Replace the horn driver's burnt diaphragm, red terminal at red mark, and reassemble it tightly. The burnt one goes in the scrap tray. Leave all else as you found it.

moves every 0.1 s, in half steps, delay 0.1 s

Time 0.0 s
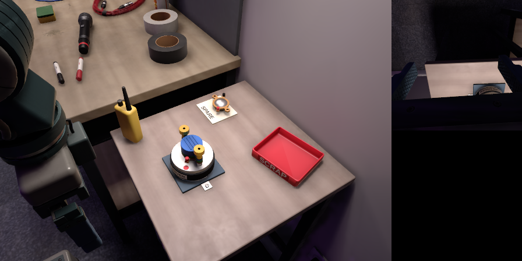C546 R462580297500600500447500585110e391472276

hold
B505500505
B518500518
B535501534
B546502546
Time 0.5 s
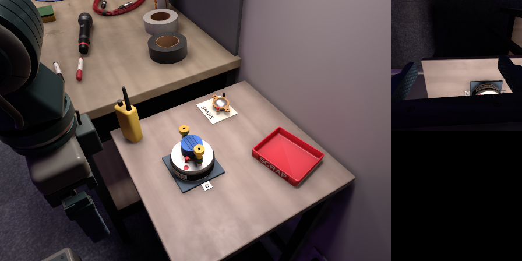C546 R464580302500600500445500583110e393472278

B549502548
R498500502 B543502541
B529501528
R498498498 B512500511
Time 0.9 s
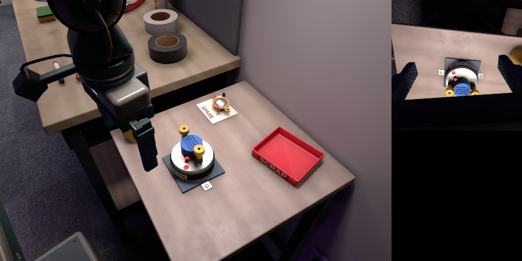C546 R474580327500600500434500575110e407472294

hold
R500498496
hold
hold
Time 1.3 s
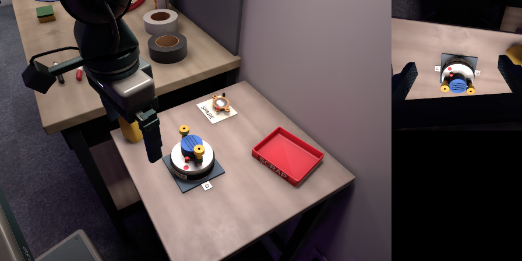C546 R475580328500600500434500575110e409472296

hold
hold
R504490502500514500460
R509480505500530500460
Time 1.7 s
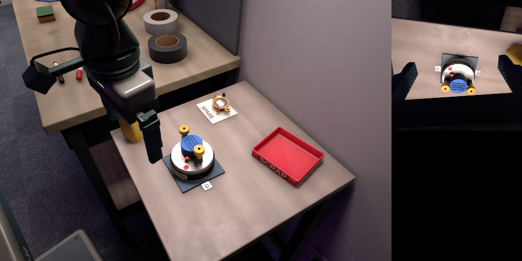C546 R475580327500600500434500576110e409472296

R515480508500552500460
R523488511500572500463
R527496511500586500500
R529500514500592500500
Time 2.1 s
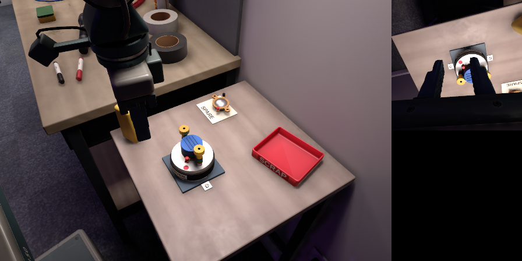C546 R479576329500600500472500596034e410472297

R529504514500596500500
R529506514500596500500
R529508514500596500500
R527510513500596500500
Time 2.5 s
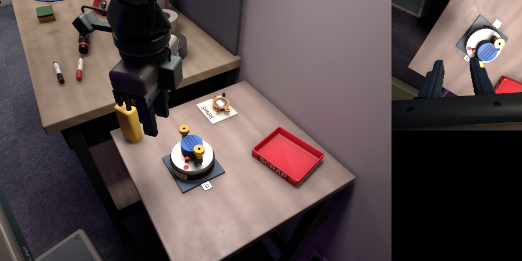C546 R485577332500600500540500592034e415474300

R529510514500596500500
R529512514500598498500
R528512516500598498500
R528514516500596500500
